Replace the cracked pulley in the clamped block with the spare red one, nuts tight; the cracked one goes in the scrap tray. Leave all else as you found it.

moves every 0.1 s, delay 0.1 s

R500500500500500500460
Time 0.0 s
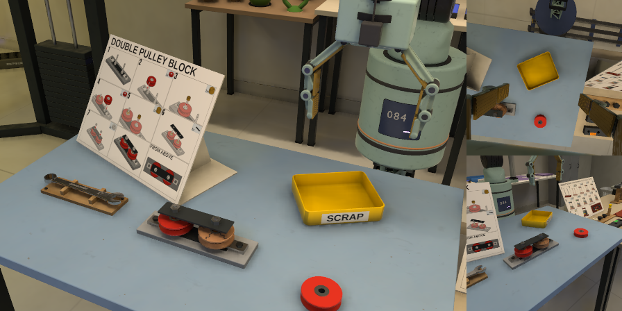C531 R562603448500600500591500458176e602438524

R494501499500503500460
R486502497500507500460
R472504493500514500500
R459506489500520500460
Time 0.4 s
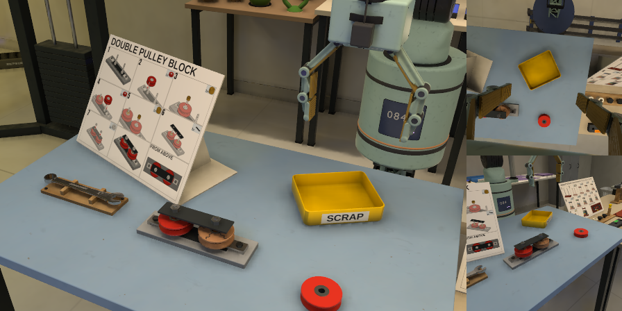C531 R557604447500600500587500451161e600439524

R450507488500524500460
R449507488500526500460
R449507488499526501460
R448508487499526502460
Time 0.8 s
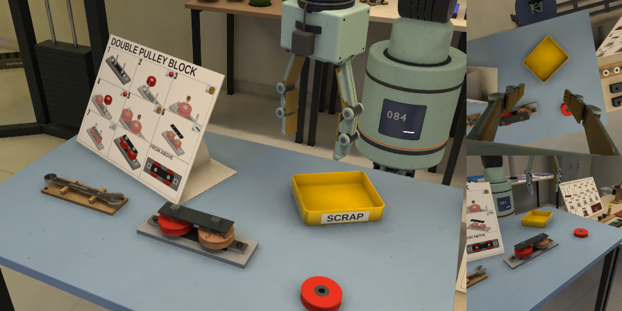C531 R534607441502600501560499420096e585448517

R448507488500526502460
R447507487500526502460
R448508487499525502463
R448508488499525503500
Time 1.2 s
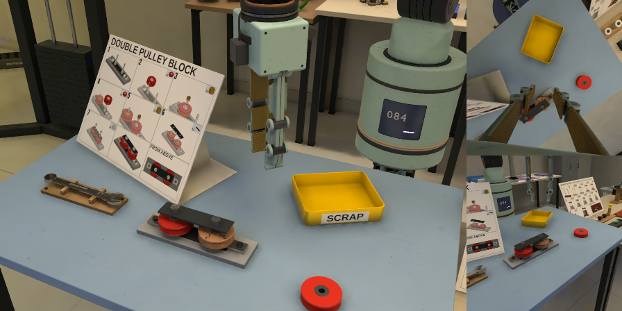C531 R511610436502600501525500403038e571459511

R448507488499526503500
R448507487499526502500
R453508489499523502500
R460509490499520502500
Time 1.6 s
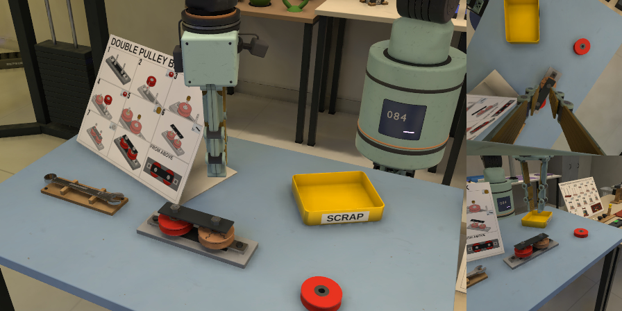C531 R490613431502600501488501401030e558472507

R472511493499514503500
R485513496499507503500
R496510498
R500504499499500502500
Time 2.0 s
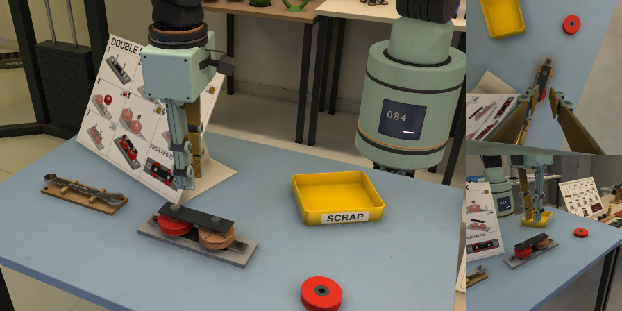C531 R482617429501600501474501403030e553478505

hold
hold
R500500500500502501500
R503503499500512500500
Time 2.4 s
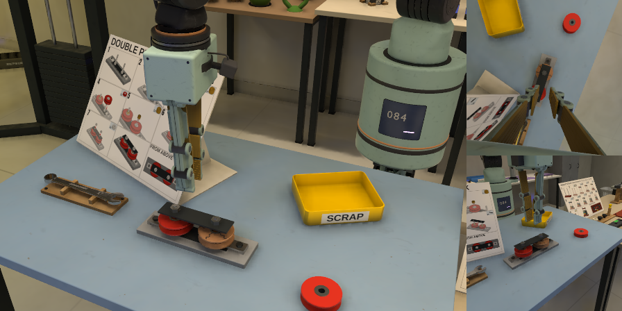C531 R482618429500600500474500403030e553477505

R506506499500524500500
R508509499500533500500
R509510499500537500500
R509510499500538500500
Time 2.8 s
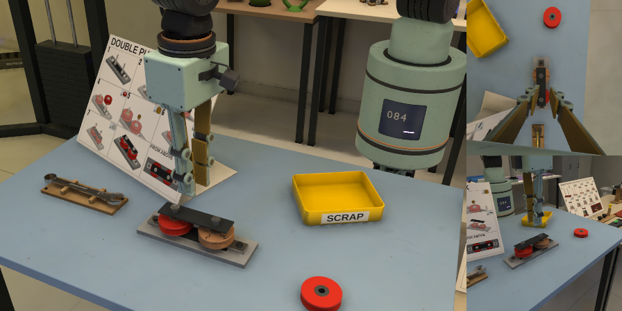C531 R485621429500600500434500425030e554478504

R509510498500538500500
R509510499500538500500
R509510499500538500500
R509510499499538500500
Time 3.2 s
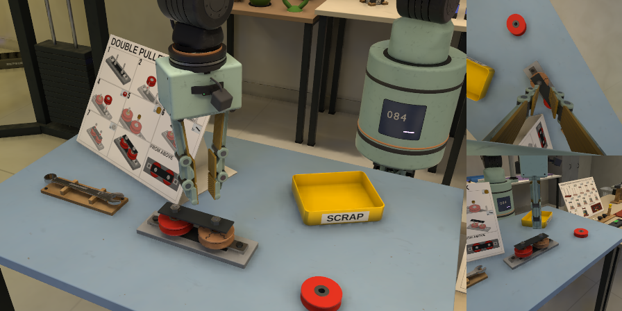C531 R489626428500600500404500474030e555478502

R509510499500538500500
R509511499500537500500
R509512498500535500500
R507513499500526500500
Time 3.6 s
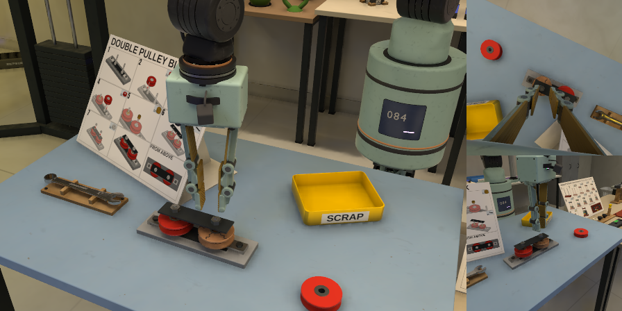C531 R492630428500600500403500523030e556478501

R504513500500515500500
R501508500500506500500
hold
hold
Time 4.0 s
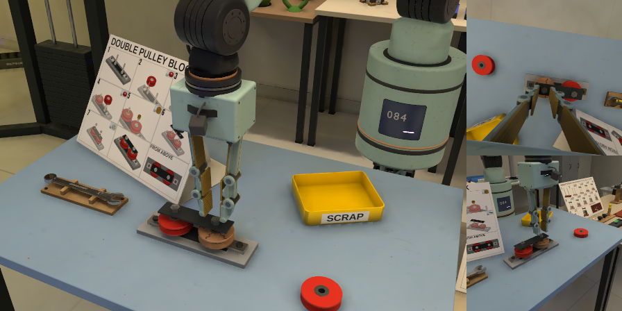C531 R494634427500600500409500542030e556480500

hold
R500505500
R500510500
R500513500
R500512501
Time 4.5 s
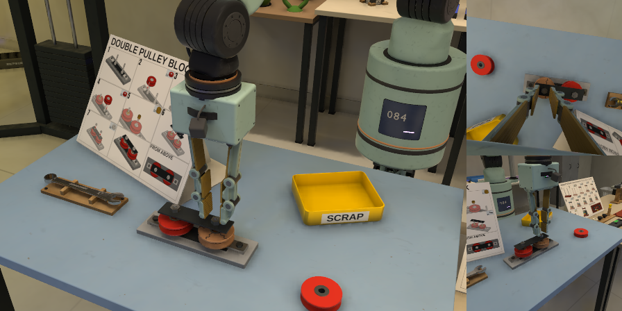C531 R494636427500600500409500542030e556481499

R500509500
R499508500
hold
R500508500500499500500
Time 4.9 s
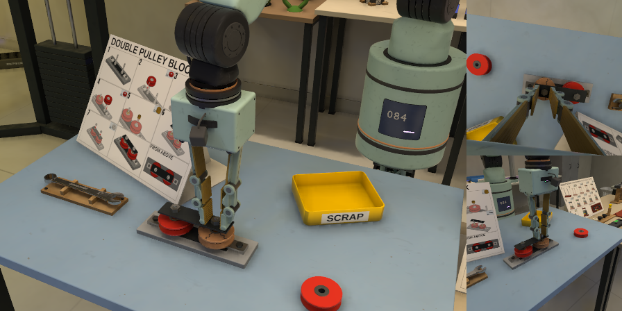C531 R494639428500600500409500542030e555482498

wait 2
R500508500500500500500
R499507500
R499503499
R500499499500500500490
R500499499500500500490
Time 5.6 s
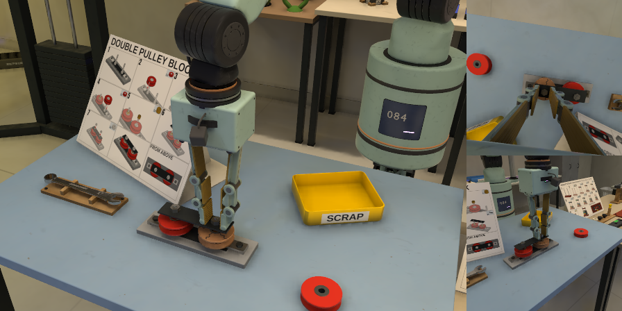C531 R494639428500600500409500541030e555482498

R500499500500500500470
hold
R500499500
hold
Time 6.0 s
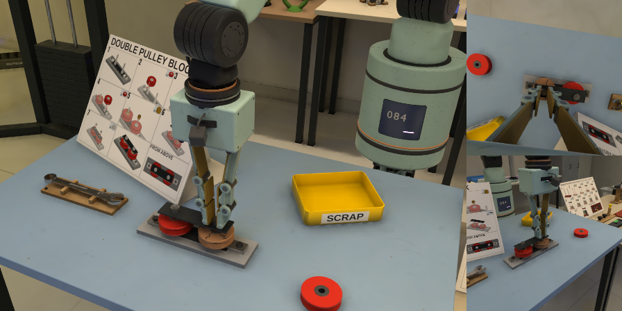C531 R494639427500600500409500542016e555482498

R500499500499499500500
R500499500499493500500
R500499500500486500500
R500499500501481500500
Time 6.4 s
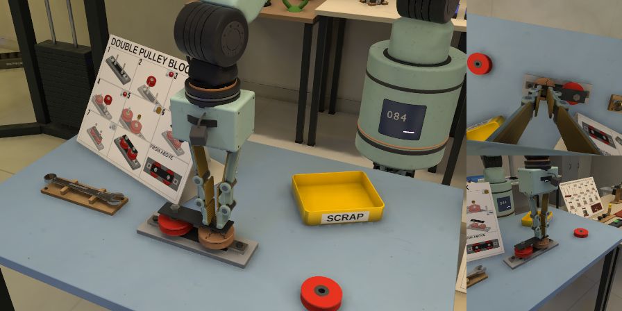C531 R494639428500600500408500539016e555482499

R500499500500480500500
R500499500500480500500
R500499500500482500500
R500499500500488501500
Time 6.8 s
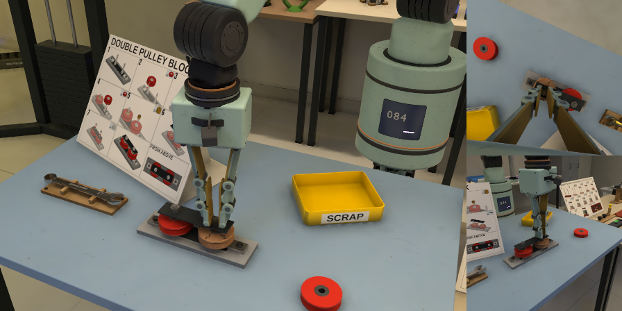C531 R494638427500600500401500515016e555482499

hold
hold
hold
hold
hold
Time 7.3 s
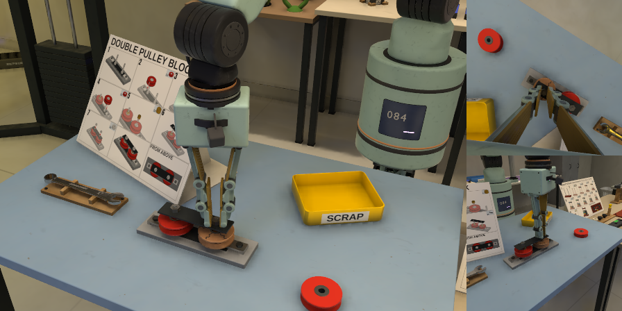C531 R494638427500600500400500505016e555482498

R500498500
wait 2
R500498500500482500500
R500498500500466500500
R500498500499460500500
R500498500500460500500
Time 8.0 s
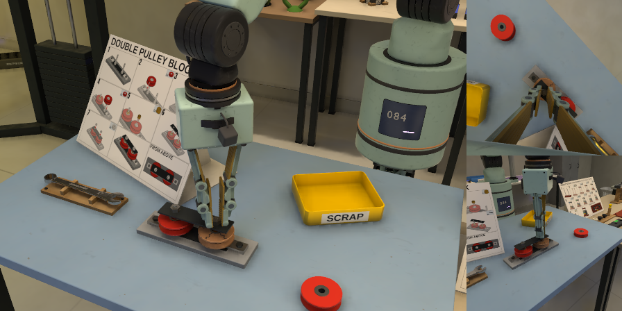C531 R494638427500600500406500465016e555482499

R500498500500460500500
R500498500500461500500
R500498500500461500500
R500498500500460500500
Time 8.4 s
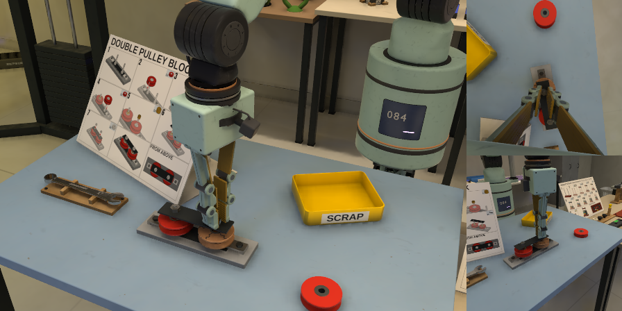C531 R494638428500600500436500423016e555482499

R500498500500460500500
R500498500500461500500
R500498500500460500500
R500498500500460500500
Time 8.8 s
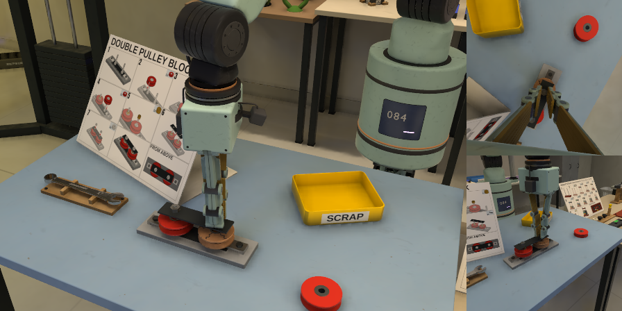C531 R494638428500600500491500400016e555482499

R500498500500460500500
R500498500500460500500
R499498500500461500500
R500498500499461500500
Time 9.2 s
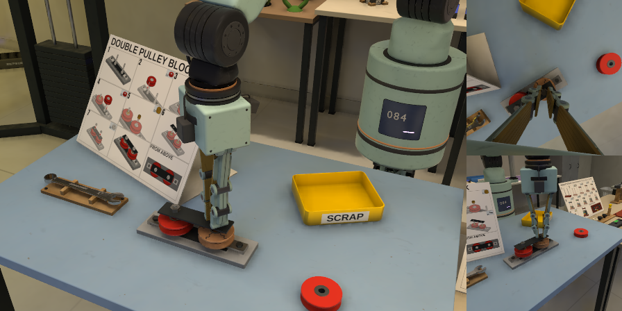C531 R494638428500600501556500417016e555482498

R500498500499461500500
R500498500500460500500
R500498500500460500500
R500498500500461500500
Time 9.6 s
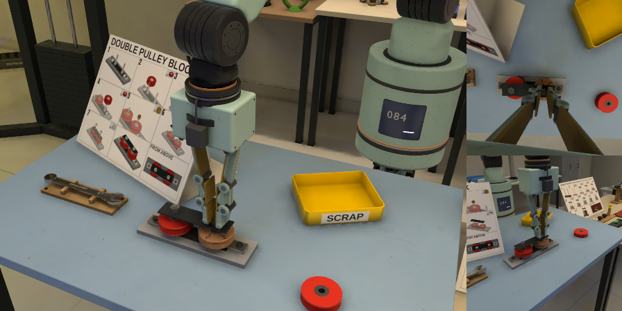C531 R494638428500600500593500463016e555482499

R500498500500461500500
R500498500500460500500
R500498500500460500500
R500498500500460500500
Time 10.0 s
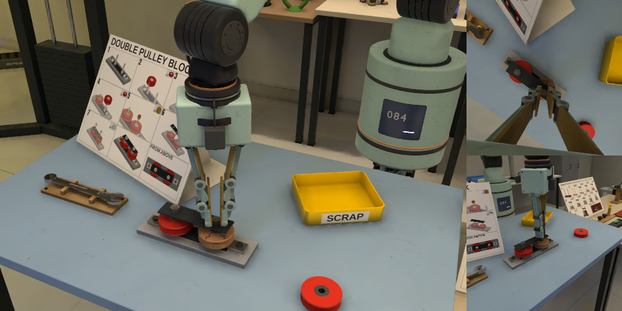C531 R494638428500600500597500523016e555482499

R500498500500461500500
R500498500500461500500
R500498500500460500500
R500498500500460500500
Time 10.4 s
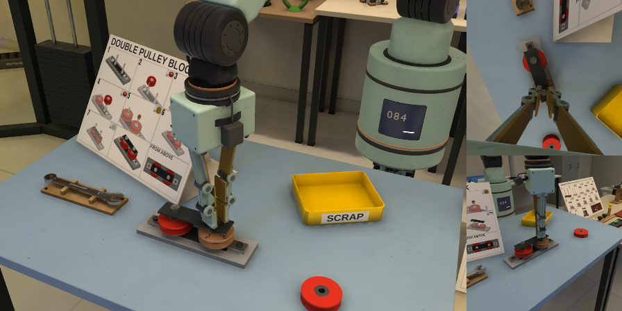C531 R494638428500600500567500574016e555482499

R500498500500461500500
R500498500500461500500
R500498500500460500500
R500498500500460500500
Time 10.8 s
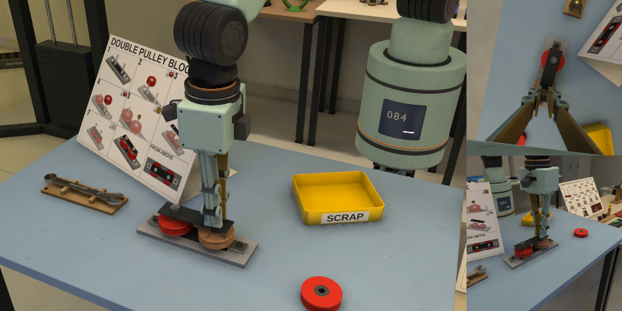C531 R494638428500600500514500599016e555482499

R500498500500461500500
R500498500500461500500
R500498500499460500500
R500498500499463500500
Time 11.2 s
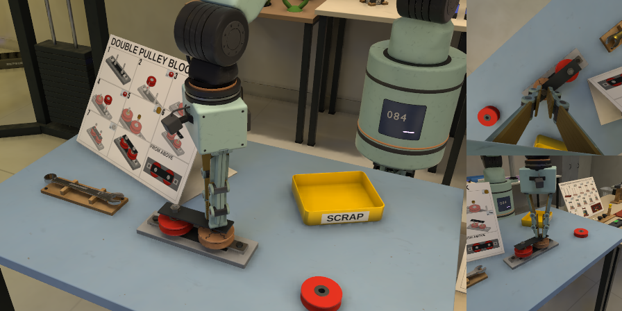C531 R494638428500600500455500589016e555482499

R500498500500477500500
R500498500500492500500
hold
hold
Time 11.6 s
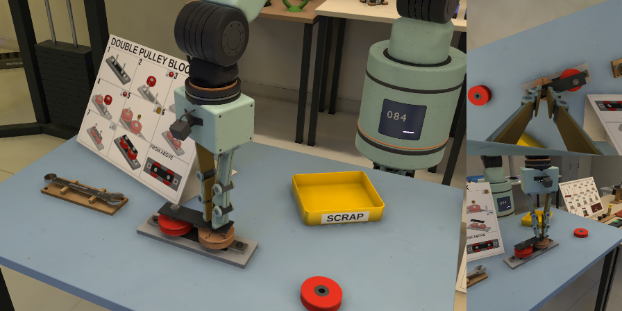C531 R494638428500600500438500578016e555482499

R500498500500500500512
hold
hold
hold
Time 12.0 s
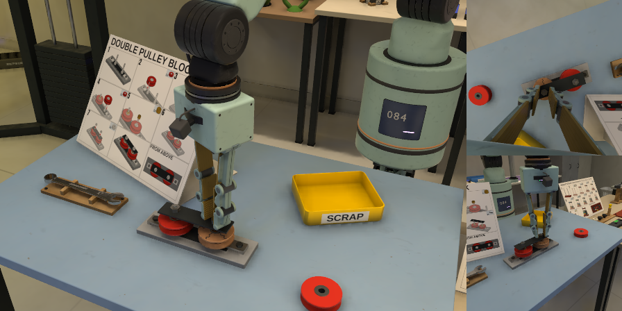C531 R494637427500600500438500578028e555482499

R500501500500503500500
R500501500500518500500
R500500500500533500500
R500500500500540500500
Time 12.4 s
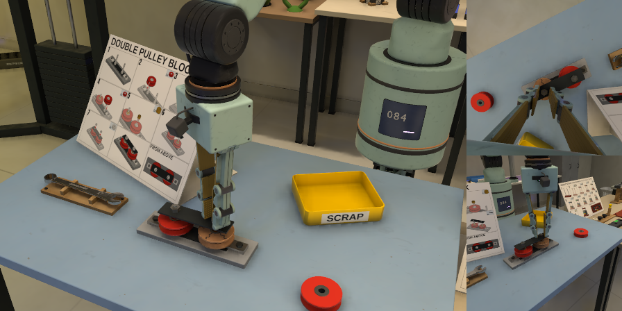C531 R494638427500600500460500592028e555482499

R500500500500541500500
R500500500500541500500
R500500500500541500500
R500500500500541500500
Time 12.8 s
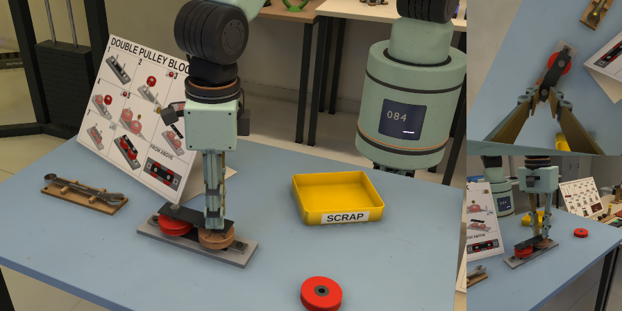C531 R494638427500600500520500598028e555482499

R500500500500542500500
R500500500500541500500
R500500500500541500500
R500500500500541500500
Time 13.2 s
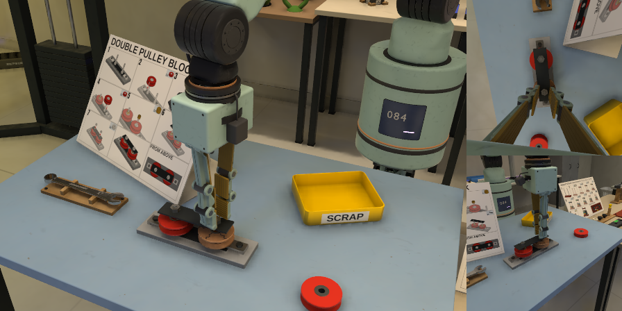C531 R494638427500600500569500573028e555482499

R500500500500541500500
R500500500500541500500
R500500500500541500500
R500500500500541500500
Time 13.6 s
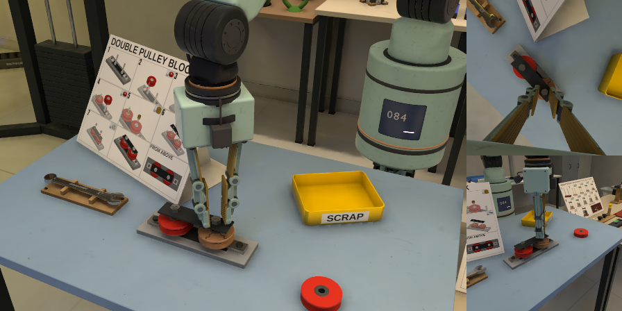C531 R494638427500600500598500519028e555482499

R501500500500541500500
R500500500500540500500
R500500500500541500500
R500500500500541500500
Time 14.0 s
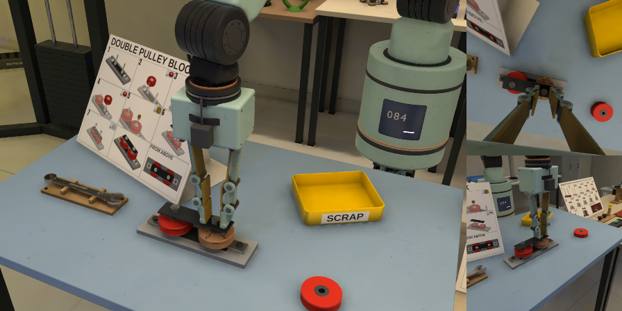C531 R494638427500600500591500458028e555482499

R500500500500541500500
R500500500500541500500
R500500500500541500500
R500500500500541500500
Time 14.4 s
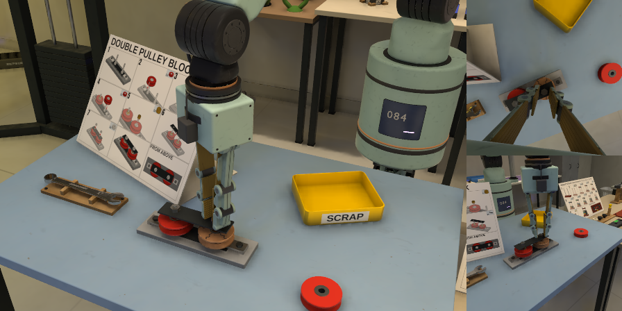C531 R494638428500600500549500413028e555482499

R500500500500541500500
R500500500500541500500
R500500500500540500500
R500500500500541500500
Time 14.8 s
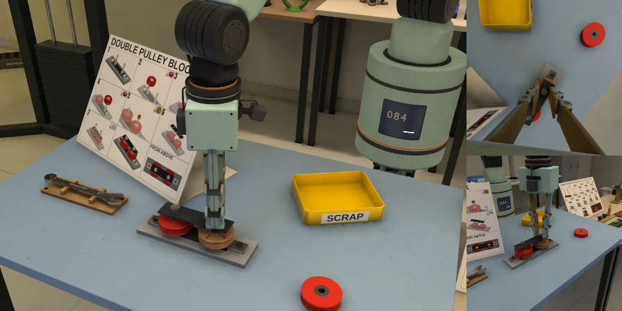C531 R494638428500600500482500402028e555482499

R500500500499541500500
R500500500499541500500
R500499500500541500500
R500500500500541500500
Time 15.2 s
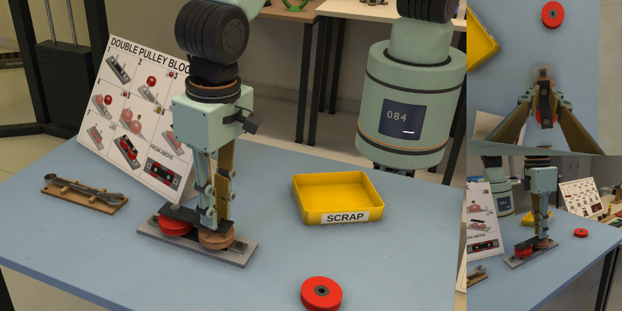C531 R494638428500600500433500426028e555482499

R500501500500541500500
R500500500500541500500
R500500500500533500500
R500500500500517500500
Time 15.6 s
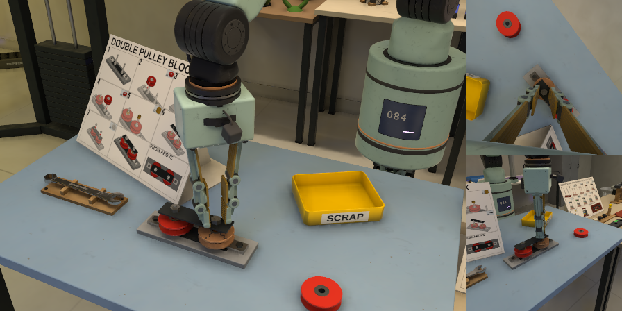C531 R494638428500600500402500482028e555482499

hold
hold
R500500500500499500483
hold
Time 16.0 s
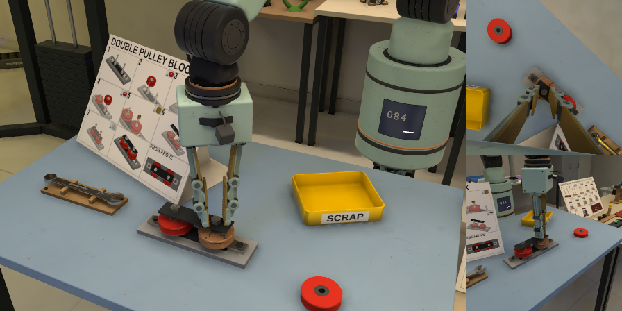C531 R494638428500600500401500486028e555482499

hold
hold
hold
R500499500500500500493
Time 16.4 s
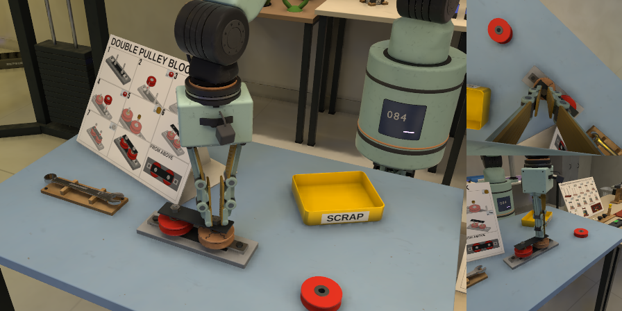C531 R494638428500600500401500486016e555482499

R500499500500492500500
R500499500500476500504
R500499500500463500500
R500499500500459500500
